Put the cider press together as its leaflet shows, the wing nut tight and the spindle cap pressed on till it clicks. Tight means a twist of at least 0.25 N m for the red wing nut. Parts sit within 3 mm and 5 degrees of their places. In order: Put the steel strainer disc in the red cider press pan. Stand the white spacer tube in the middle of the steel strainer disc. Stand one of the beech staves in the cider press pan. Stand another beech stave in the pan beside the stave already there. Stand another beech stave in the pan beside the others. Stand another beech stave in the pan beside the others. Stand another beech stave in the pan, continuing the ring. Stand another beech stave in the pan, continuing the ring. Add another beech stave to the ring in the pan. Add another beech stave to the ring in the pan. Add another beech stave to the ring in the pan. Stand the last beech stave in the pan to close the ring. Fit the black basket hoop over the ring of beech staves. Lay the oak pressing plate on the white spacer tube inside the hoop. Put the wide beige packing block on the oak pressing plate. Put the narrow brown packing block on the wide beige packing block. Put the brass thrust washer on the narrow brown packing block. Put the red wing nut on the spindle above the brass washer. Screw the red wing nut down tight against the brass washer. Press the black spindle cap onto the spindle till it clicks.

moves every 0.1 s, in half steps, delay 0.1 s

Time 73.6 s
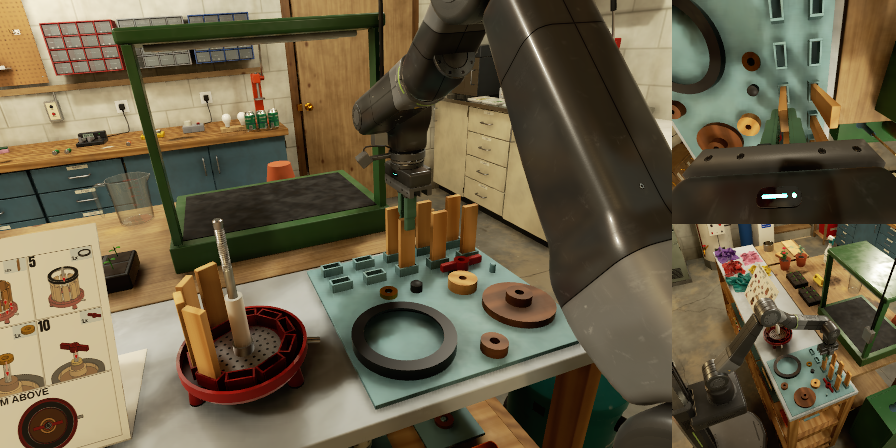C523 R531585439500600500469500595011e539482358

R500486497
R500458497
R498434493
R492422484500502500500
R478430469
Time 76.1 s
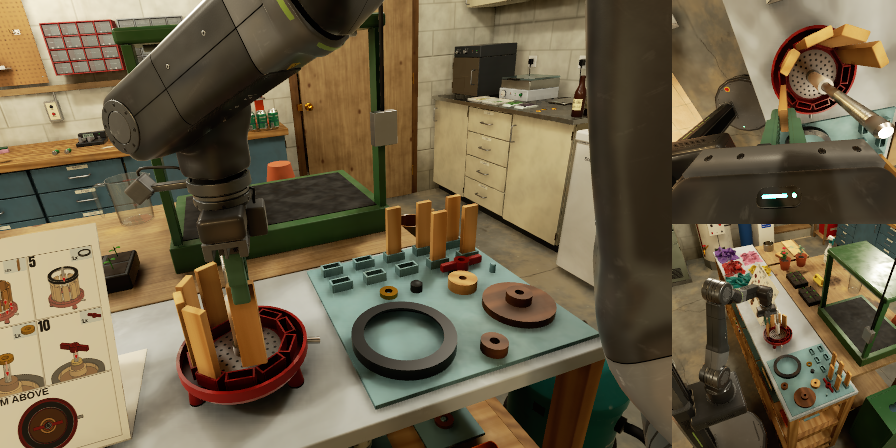C523 R464569358500600500483500599011e524461307

hold
R500500500
hold
hold
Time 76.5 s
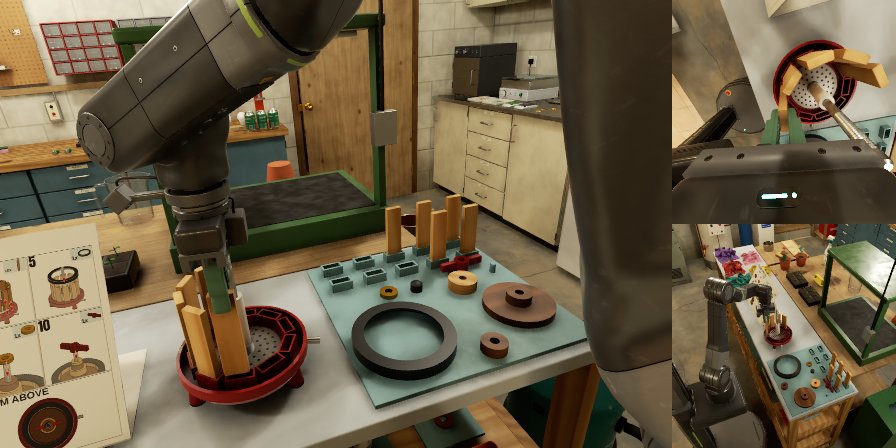C523 R460570357500600500483500599011e521462308

hold
hold
R504498501
hold
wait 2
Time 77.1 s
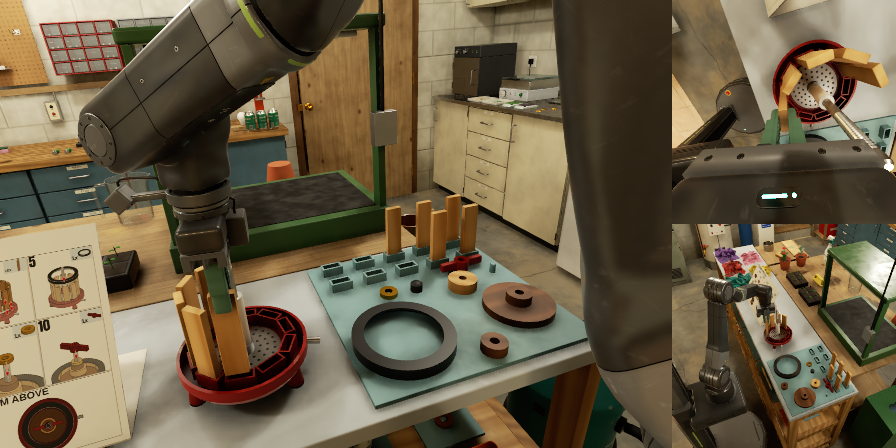C523 R460570357500600500483500599011e521462308

R504498501
R504502501
R504506501
R504508501
R504510501
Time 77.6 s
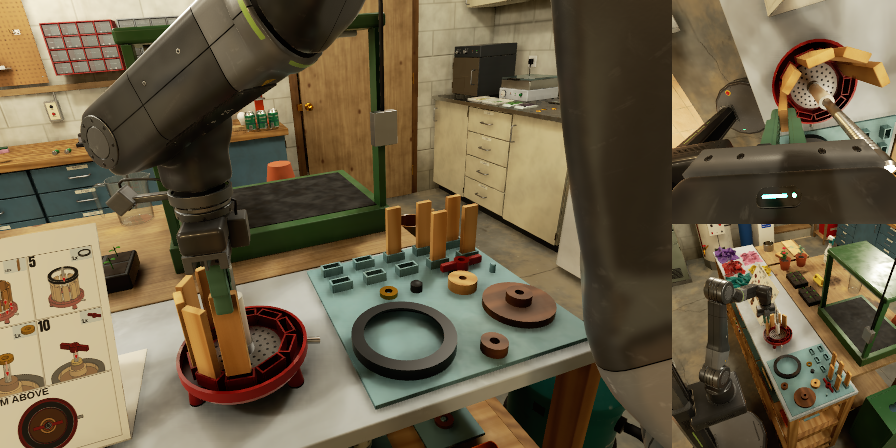C523 R460571357500600500483500599011e521462308

R504510498
R503510500
R503510500
R503510500
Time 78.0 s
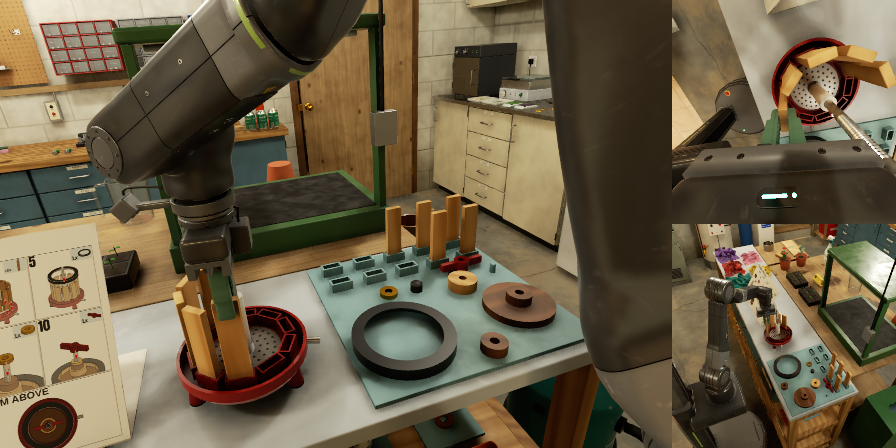C523 R460573357500600500483500599011e520463309

R503510500
R503510500
R503510500
R503508500
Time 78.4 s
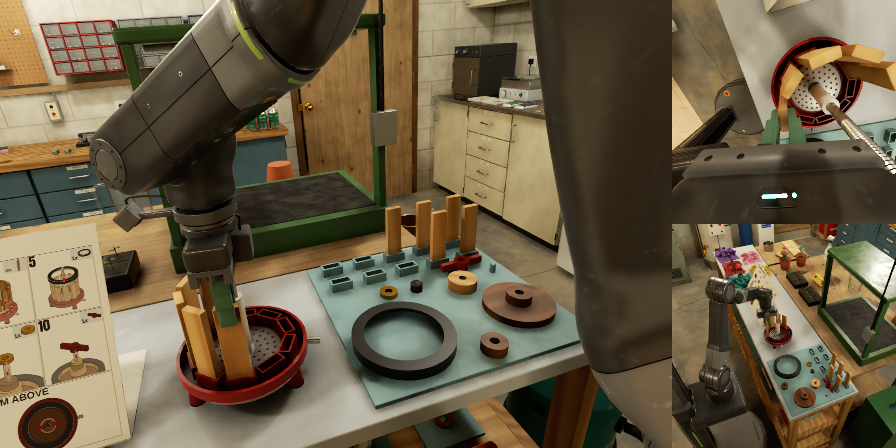C523 R460576357500600500483500599011e519464309

R503504500
hold
R503502500
hold
R503498500
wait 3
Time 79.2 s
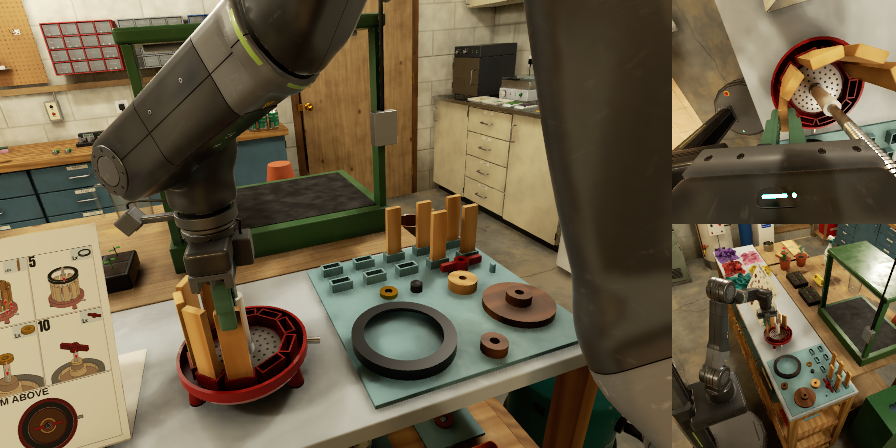C523 R460577357500600500483500599011e518464310

R503498500500500500515
hold
hold
hold
hold
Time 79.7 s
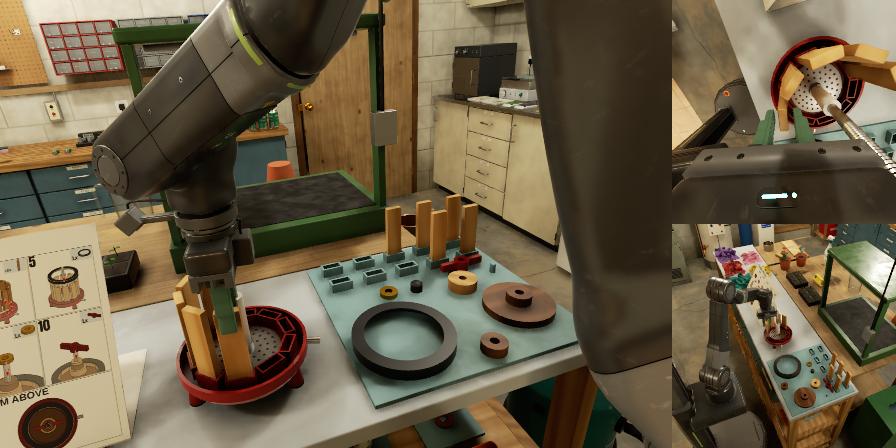C523 R460577357500600500483500599026e518464310

R503482500
R503454500
R510440507
R520444523500500500508
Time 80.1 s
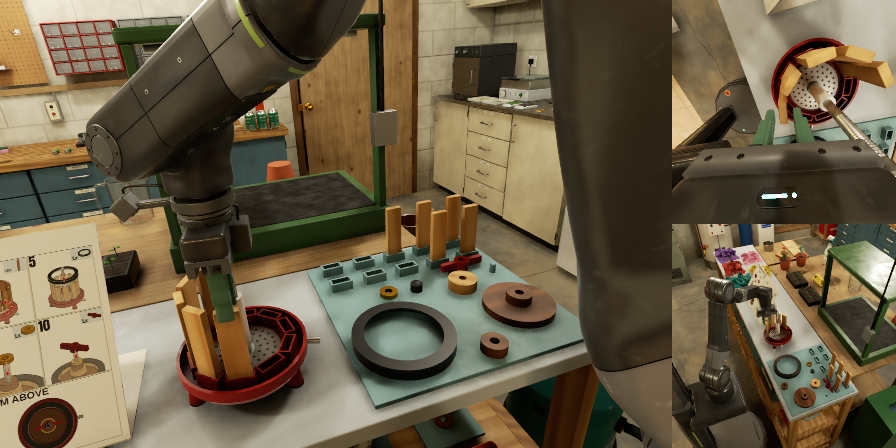C523 R460571358500600500483500599026e520463309

R534464548500498500500
R550488570500496500500
R561504586
R563508592501496498500
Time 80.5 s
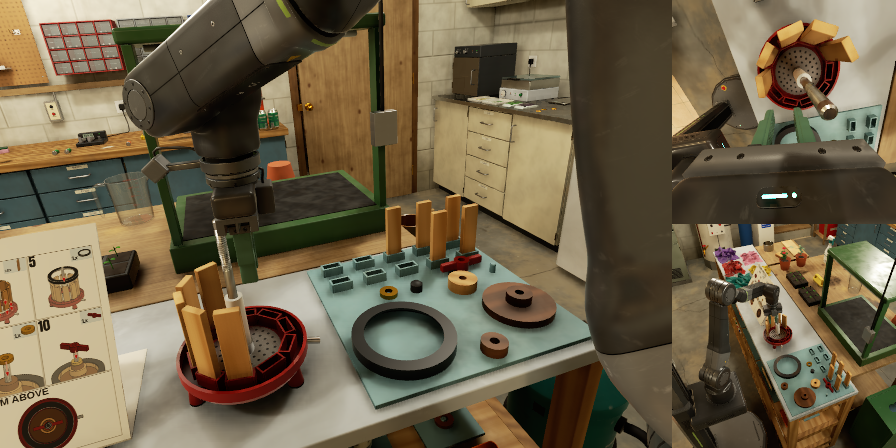C523 R469565370500600499481500598034e525461311

R565510594501496498500
R566510592502496501500
R566510592502496501500
R564508591501496498500
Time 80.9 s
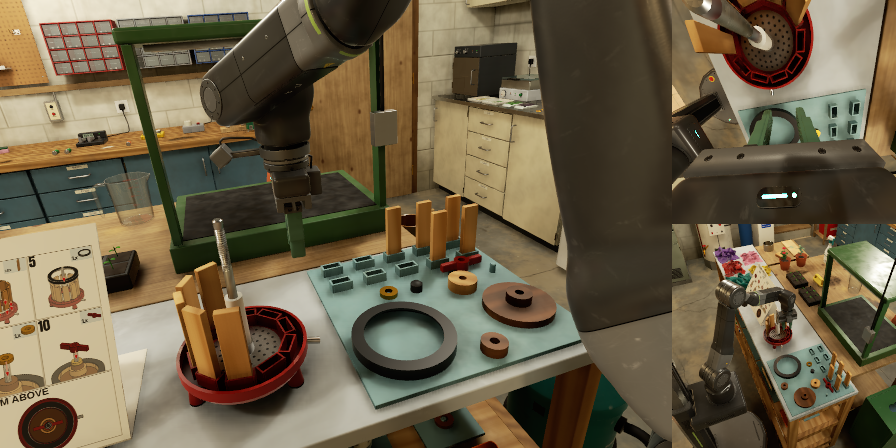C523 R482568390499600500478500598034e527464321

R564508591501496498500
R565508594
R566508592502496501500
R564510591
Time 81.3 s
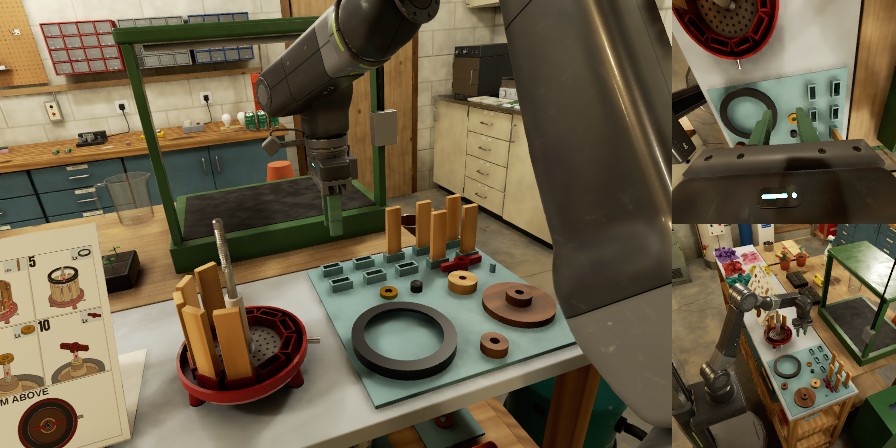C523 R496570411500600499476500597034e528468333

R564510591501496498500
R564510591501496498500
R563508592503496500500
R564508591502496501500
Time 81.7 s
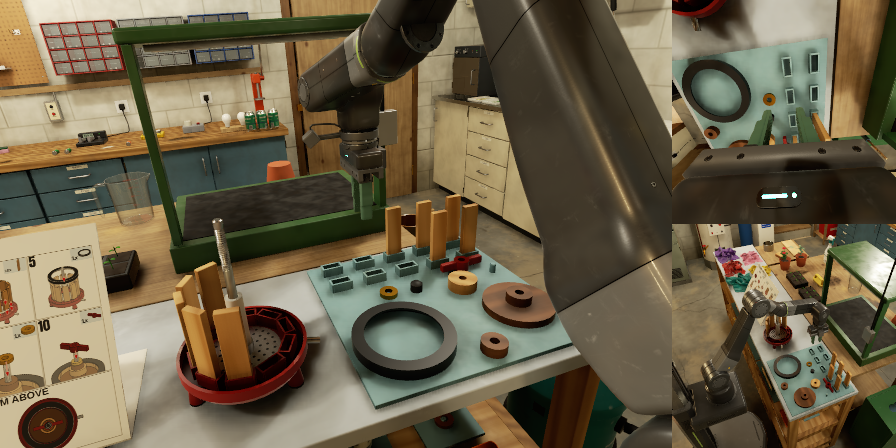C523 R510572431500600500473500596034e531475347

R561508586500496500500
R555508576
R543506562501498498500
R534504548
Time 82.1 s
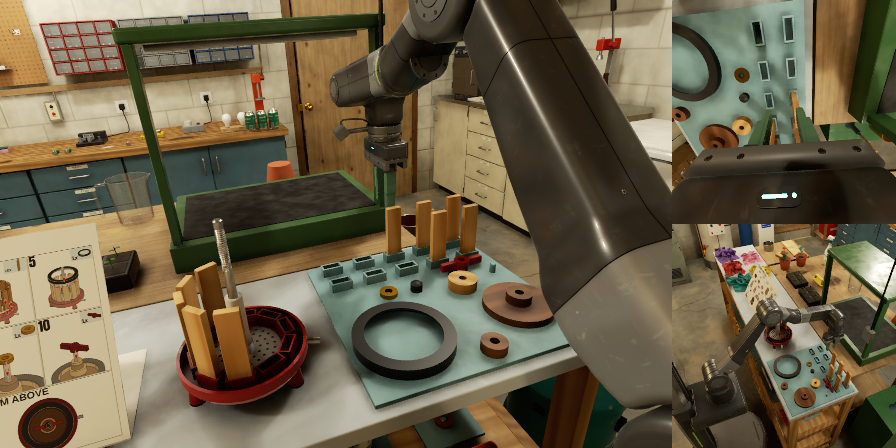C523 R522574449500600499471501596034e535485361

R521502528
R510500510
hold
hold
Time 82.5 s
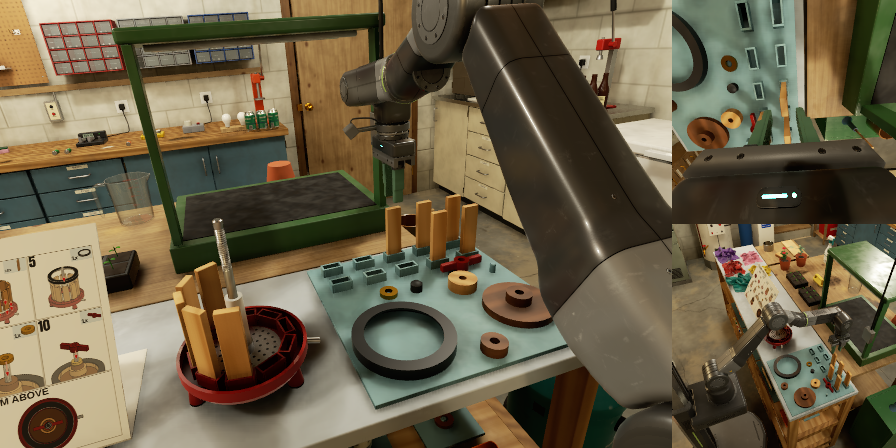C523 R526575455500600500470501595034e537490366

hold
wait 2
R497498498
hold
hold
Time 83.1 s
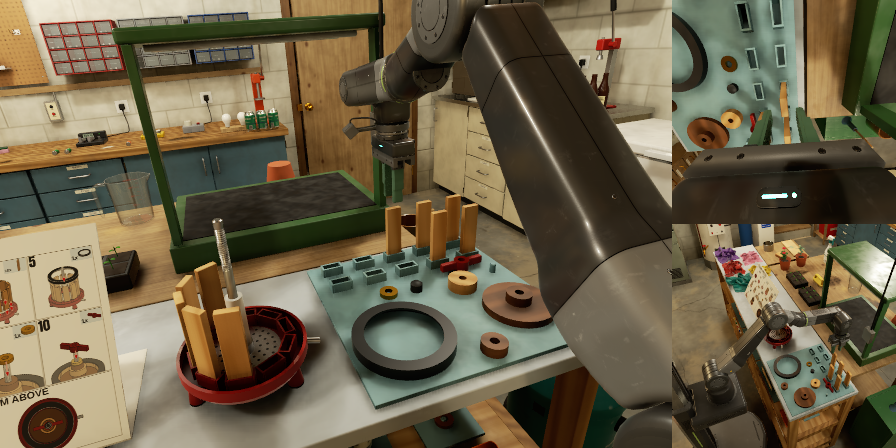C523 R526575455500600500470500595034e536490366

hold
R502524497
R502546497
R501550498
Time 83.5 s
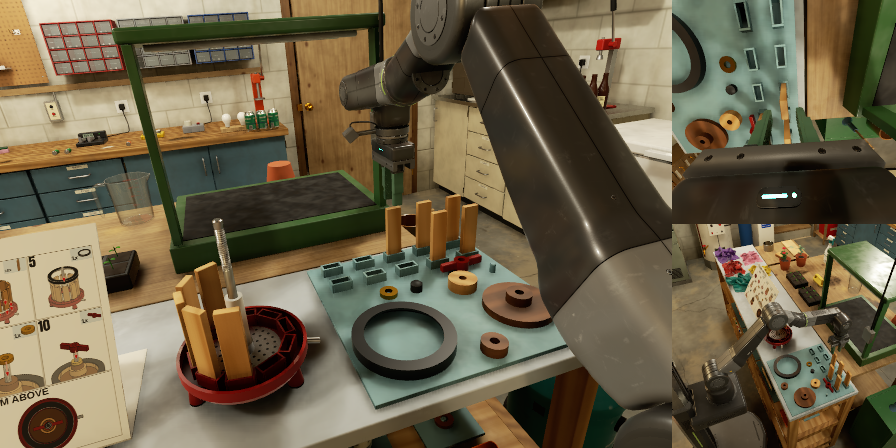C523 R526578454500600500470500595034e536491366

R501538498
R501520498
hold
hold
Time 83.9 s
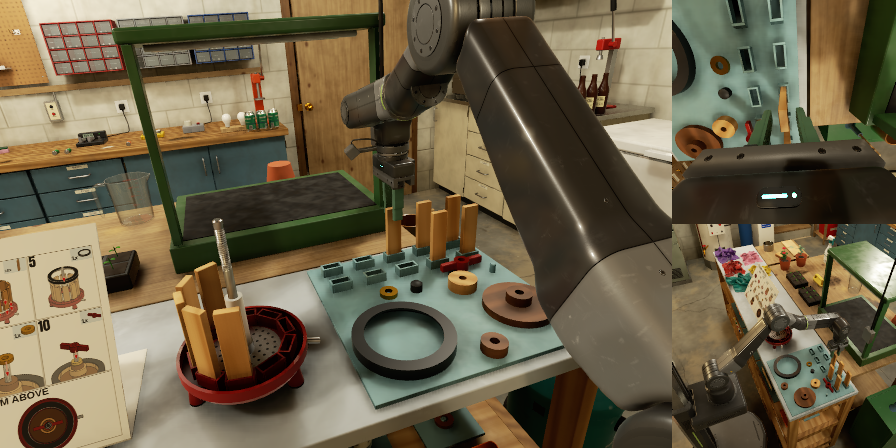C523 R526585455500600500470500595034e536493369

R500498497502498501466
hold
R501498498500500500500
R501498498
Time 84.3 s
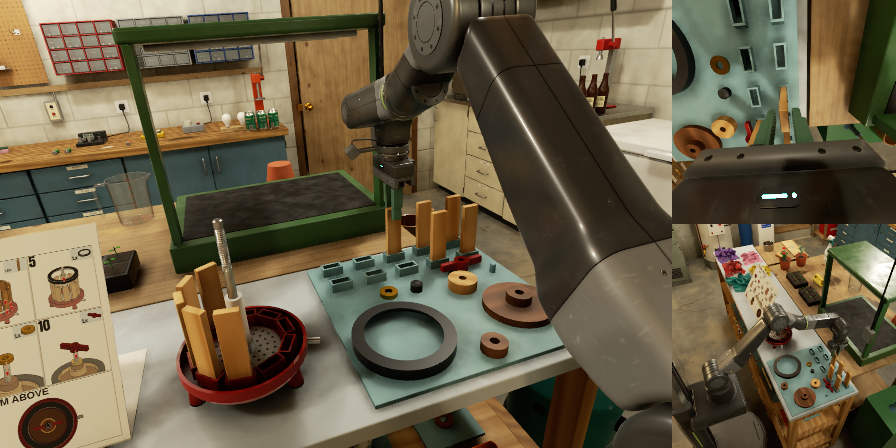C523 R526585455500600500469500595013e536493368

hold
hold
R500494497
R500470497
R500444497
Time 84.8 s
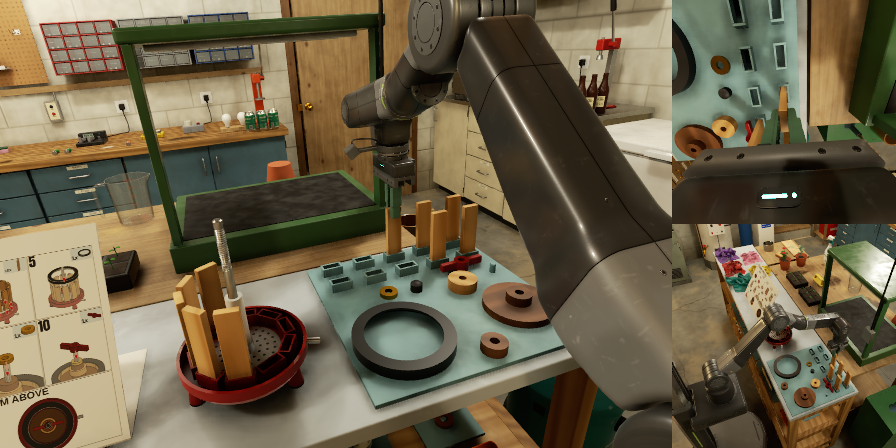C523 R526584455500600500469500595011e536493368

R494426491
R483424482500502500500
R462444464
R440470447500504500500
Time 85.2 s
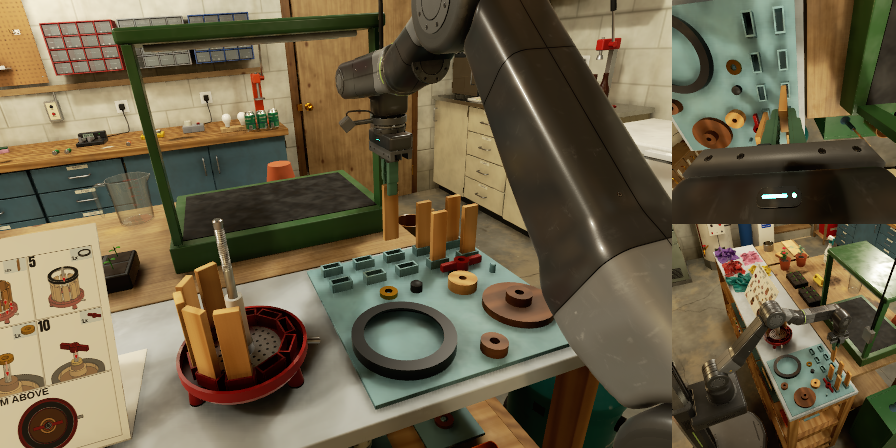C523 R523569452500600500470500596011e536488364

R425488436
R420494430500504500500
R418496429499506502500
R420496430499506502500
